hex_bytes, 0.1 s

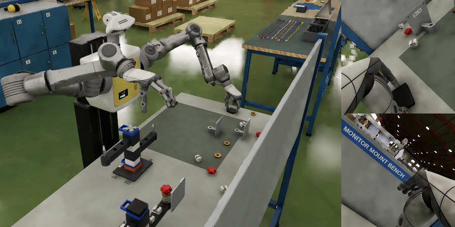R -34 504 936, 35 89 -28, 77 -45 -46, 104, tips 9 -10 133, 25 112 135, 6 113 135, -11 113 131. L 378 923 1672, 1 100 0, -77 1 64, 28, tips 13 -19 134, 16 -79 135, 7 -47 75, -11 -44 66. Base. Camera 940, 1 50 87, 100 -1 0

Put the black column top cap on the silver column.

800800800800800800000800800800800800800800800800800800800800800800800800800E058008008008008008008008008008007F97F3800800800
